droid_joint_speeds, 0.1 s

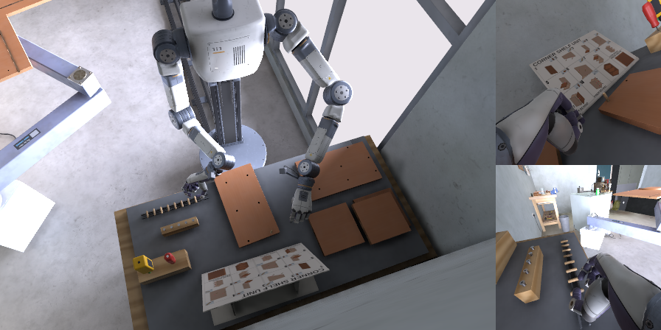R joints 11 4 -24 94 -46 -107 142, 512 -266 52, 56 -30 -77, -47 -88 0, 8, tips 17 31 107, 18 63 108, 6 44 74, -10 40 66, -22 39 59. L joints 60 32 -93 68 -49 -13 131, 713 110 67, 46 -31 -83, -77 34 -55, 0, tips 21 -44 81, 18 -47 124, 6 -43 74, -10 -40 66, -22 -39 60. Torso joints 833. Base. Camera 1043 -163 1412, -41 11 -90, 25 97 0

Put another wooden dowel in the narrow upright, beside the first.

[0.00, 0.01, 0.01, -0.02, 0.01, 0.03, 0.01, 0.92, 0.000, 0.000, 0.000, 0.000, 0.000, 0.000, 0.000, 0.000, 0.000, 0.000, 0.000, 0.000, 0.000, 0.000, 0.000, 0.01, -0.01, -0.02, 0.00, 0.02, -0.01, -0.01, 1.00, 0.000, 0.000, 0.000, 0.000, 0.000, 0.000, 0.000, 0.000, 0.000, 0.000, 0.000, 0.000, 0.000, 0.000, 0.000, -0.001, 0.000, 0.000, 0.00]
